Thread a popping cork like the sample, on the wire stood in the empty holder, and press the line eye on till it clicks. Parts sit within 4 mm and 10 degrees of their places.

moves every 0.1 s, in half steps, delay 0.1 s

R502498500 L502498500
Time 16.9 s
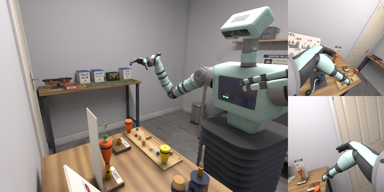C517 R494517484487536408406466500081t513490603i518589604m503590605e559573533 L567513335456537582589503546080t513510603i518411604m503411605e673530302

R504492501e510488512 L504492501
R506478503e526462533 L506478503e500488500
R506464503500500502500e537440542 L507464503500500502500e500474500
R506454503e535426539 L506454503e502458502
R506446503e530418536 L504446501e500446502
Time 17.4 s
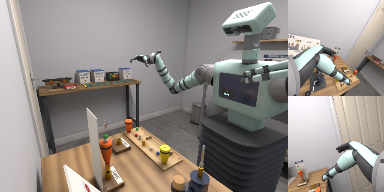C517 R495510484487536407406466500081t513490603i518589604m503590605e565560541 L567506336456536582589503546080t513510603i518411604m503411605e673524302

R502448500e521422528 L502446500e500446502
R500454500e517434519 L502454500e502450502
R500458500e516440515 L500458498e504452503
R500458500e514442513 L500460498e504452503
R502458500e512442512 L502458500e504452503
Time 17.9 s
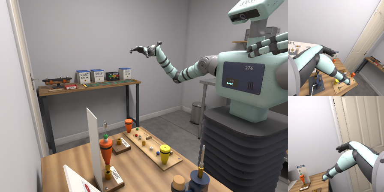C517 R495497484487536407406466500081t513490603i518589604m503590605e570541546 L567493335456536582589503546080t513510603i518411604m503411605e674510303

R502456500e512444512 L502458500e502456502
R502460500e510444510 L502460500e500458502
R500460500e512442510 L500458500e500456502
R500462500e512444510 L500462500e502458502
R500474500e513454508 L500474498e502468502
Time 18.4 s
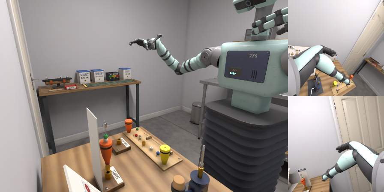C517 R494486484487536407406466500081t513490603i518589604m503590605e573525550 L567482335456536582589503546080t513510603i518411604m503411605e674498303

R502488500500500498500e511472508 Le500486500
R502496500e505488505 L502496500500500498500
hold
hold
hold
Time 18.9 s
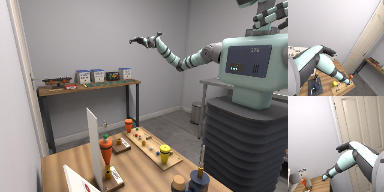C517 R494485484488536408406467500081t513490603i518589604m503590605e575522551 L567482335457537582589502546080t513510603i518411604m503411605e674496303

hold
B501495502
B505484507
B509472513
B512461518
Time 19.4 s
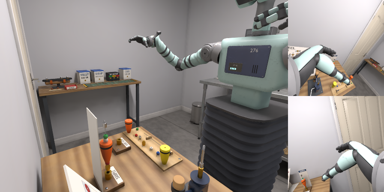C517 R491484484489537408406466498081t513490603i518589604m503590605e568522554 L566482337455536582588503548080t513510603i518411604m503411605e672495309

B515451522
B517445524
B518442526
B518442526
B517445525
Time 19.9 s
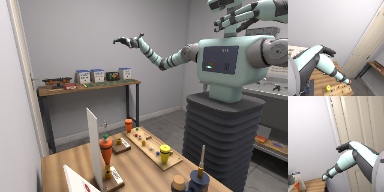C517 R463486496498536407406467489081t513490603i518589604m503590605e535522571 L552481357448537577583502556080t513510603i518411604m503411605e662496336

B515451522
B512460518
B509471513
B505483508
hold
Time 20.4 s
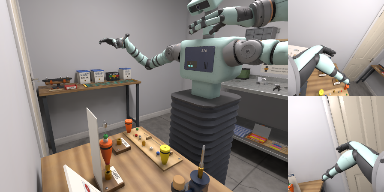C517 R445486501504536407407467483081t513490603i518589604m503590605e514521580 L542481367443537573580502561080t513510603i518411604m503411605e655496353

hold
hold
hold
hold
hold
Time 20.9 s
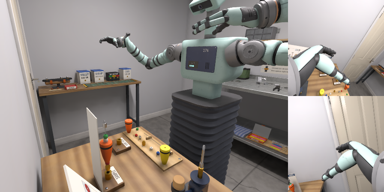C517 R447485499504536407407466483081t513490603i518589604m503590605e514522579 L544481365443536574580502561080t513510603i518411604m503411605e655496353

hold
hold
hold
hold
Rm500497500
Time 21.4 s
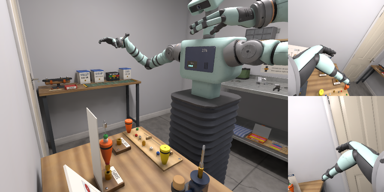C517 R446485500504536407407467483081t513490603i518589604m503590605e514522579 L543481366443537574580502561080t513510603i518411604m503411605e655496353

Ri498500500m500480498
Ri496500500m500457483
Ri495500500m502453463
Rm502470463
Rm502488476
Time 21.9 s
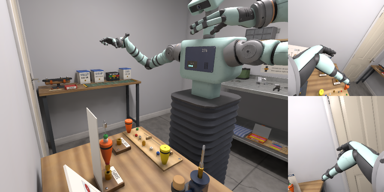C517 R446485500504536407407467483062t513490603i513588604m505539574e514522579 L543481366443537574580502561080t513510603i518411604m503411605e655496353

hold
Rm500499495
hold
L501506503499500497500
L499530504500502489500e489516496
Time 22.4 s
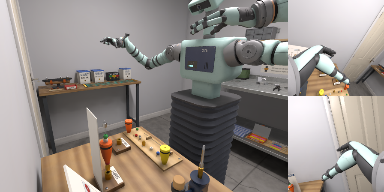C517 R446485499504536407407467483060t513490603i513587604m505537563e514522579 L543482366443537574580502561080t513510603i518411604m503411605e655496353

L495568509498506478500e480536490
L492606516494510464500e464552487
L488638527490512452500e444568483
L482652538480514445500e427568483
L477660549469516441500e405568486
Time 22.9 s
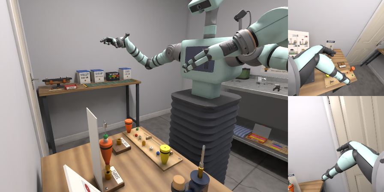C517 R446485499504536407407467483060t513490603i513587604m505537563e514521579 L541510371464556575581480554080t513510603i518411604m503411605e647507350

L475646557455518443500e386560490
L470622557442518450500e373548497
L464592551430516463500e368534506
L460556543427514479500e371520514
L459524536428512492500e384510519
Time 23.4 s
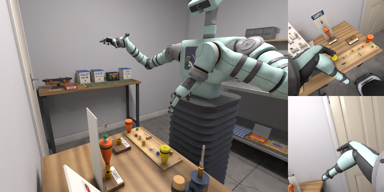C517 R446485500504536407407467483060t513490603i513587604m505537563e514521579 L532547385508595531578475557080t513510603i518411604m503410605e609524350

L462502528437512502500e402500521
L470490523453510506500e428496520
L484488515470506506500e456498514
L496492505
L502498501497500501500
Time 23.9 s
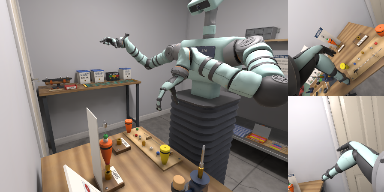C517 R446485500504536407407467483060t513490603i513587604m505537563e514521579 L524546390505600493583499557080t513510603i518411604m503410605e592523354

L503498497499500502500
hold
hold
Lm500502500
Li498500500m500517498
Li496500500m500540486
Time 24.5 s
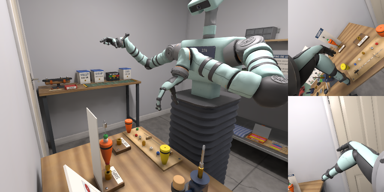C517 R446485500504536407407467483060t513490603i513587604m505537563e514521579 L524546389505600493583500556080t513510603i518411604m503412605e592523354

Li496500500m501548466
Li497500500m502534461
Lm502514471
Lm501503487
hold
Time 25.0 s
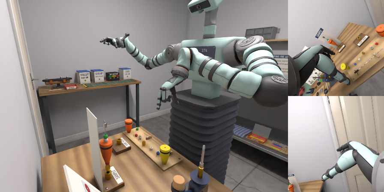C517 R446485500504536407407467483060t513490603i513587604m505537563e514521579 L524546389505600493583500557061t513510603i513411604m505463564e592523354

Rt500501500i500499500 Lt500499500i500501500
R505500493502498501500t500506501i500493501 L502508501497500497500t500494501i500506501
R506504485506494502500t500512501i500488501 L500524500493500495500t500488501i500511501
R508512473509490504500t500515501i500490500 L495544496486500491500t500485501i500515501
R510518461516484504500t500513500 L493562497480500486500t500487500i500514500
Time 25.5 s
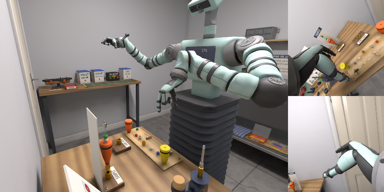C517 R447487496507540408408466478043t513500605i513575606m505537563e512521579 L524552389509599487583500556044t513500605i513422605m505463563e591525356

R513522449519480505500t500512500i500494499 L491572496478500485500t500488500i500513500
R515528442521476506500t500512500i500491500 L491576496476500485500t500487500i500512500
R517530438523476507500t500512500i500490500 L493578497476500485500t500487500i500512500
R517530436524476509500t500510500i500489500 L491578495476502485500t500490500i500511500
R517530436524474509500t500507500i500494500 L495566496480502486500t500491500i500505500
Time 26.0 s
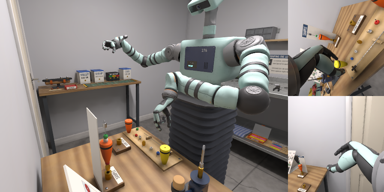C517 R450496481523558422418468452020t513518605i513563606m505537562e503515573 L521573387524591465583500556017t513482605i513441605m505463563e584534364

R517532436525474507500t500502500i500494500 L496548499486500491500t500497500i500504500
R518532434523474507500i500497499 L500534500493500497500t500496500
R518530434523474507500t501511497i502485496m500500499 L503526499t500495498i500507498m500500499
R516530434525474507500t500502500i500498500m500499500 L503516499500500500500t499500500i499500500
R516532434525474507500t501509498i501491498m500500499 L503506499t500495499i500505499
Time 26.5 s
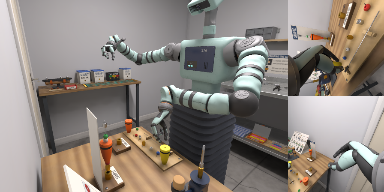C517 R454507464536576445435478427005t513526603i514551604m505537562e490510561 L520583387528586459583500556007t513475604i513448604m505463562e582537368

R515526442525476507500t499496501i499506501m500500501 Lt501487496i502512496m500500498
R514520452524476509500 Lt500501500i500498500m500500501
R512516462522476508500 Lm500500501
R509512469523476507500i499503501
R508510473521478506500
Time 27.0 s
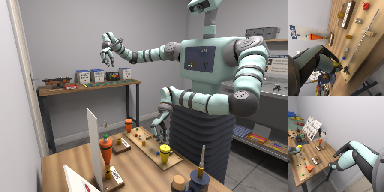C517 R457514452540588473456493411012t513522604i513556605m505537563e481507544 L520584387528587459583500556007t513475604i513446605m506463562e583537368

R507510477517482506500 Li500499501
R507514475511488504500
R507522469
R504530465
R502532467
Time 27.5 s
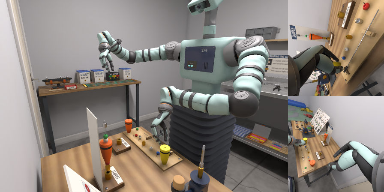C517 R458520444540591485465500406012t513522604i513557606m505537563e478507534 L520584387528587459583500556009t513476604i513445606m506463562e583537368

R499536468
R498538471
R494538476
R491540479
R491536484
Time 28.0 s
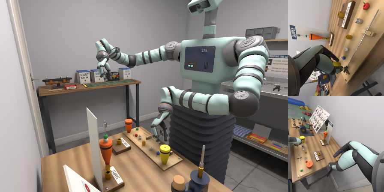C517 R456530437540590485465500406012t513522604i513557606m505537563e478513529 L520584387528587459583500556009t513476604i513445606m506463562e583537368

R492528488e503522480
R496516494e503516486
Re501508492
hold
hold
